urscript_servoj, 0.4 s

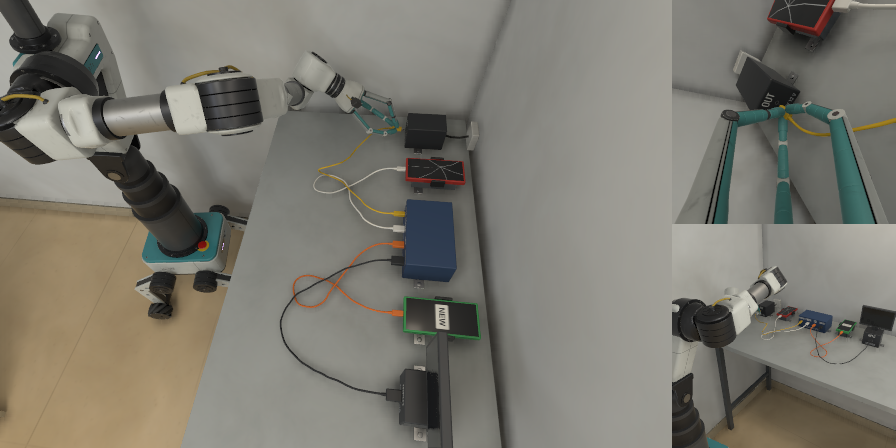R joints 106 4 -126 90 41 -67 -63, 799 77 51, 79 -10 -61, -60 8 -79, 4, tips 0 -5 198, 9 3 199, -10 3 199. Torso joints 252. Base. Camera 637 -719 781, -2 53 -84, 100 -2 -3
servoj([1.8540, 0.0751, -2.1956, 1.5711, 0.7236, -1.1751, -1.0964])
rq_move(249)
set_thumb([0.000, -0.005, 0.198])
set_index([0.009, 0.003, 0.199])
set_middle([-0.010, 0.003, 0.199])
set_torso([0.252])
set_base([0.000, 0.000, 0.0000])

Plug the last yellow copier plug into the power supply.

servoj([1.8469, 0.0721, -2.1967, 1.5341, 0.7281, -1.1499, -1.1188])
rq_move(255)
set_thumb([0.000, 0.002, 0.196])
set_index([-0.006, -0.003, 0.193])
set_middle([0.004, -0.003, 0.193])
